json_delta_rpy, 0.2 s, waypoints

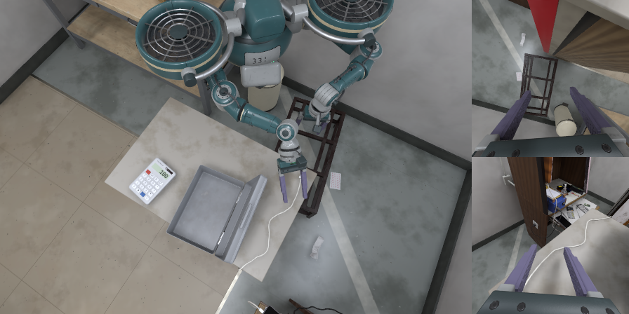R 592 -14 1066, 76 -3 -64, -4 -100 0, 55. L 344 132 995, 3 -6 -100, -34 -94 5, 80. Camera 742 -235 1968, -35 7 -94, 25 97 -2

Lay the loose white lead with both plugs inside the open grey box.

{"right": {"position": {"x": -0.2, "y": 0.0, "z": -7.8}, "rotation": {"roll": 0.0, "pitch": 0.1, "yaw": 0.0}}, "left": {"position": {"x": -0.1, "y": -0.1, "z": -7.6}}}
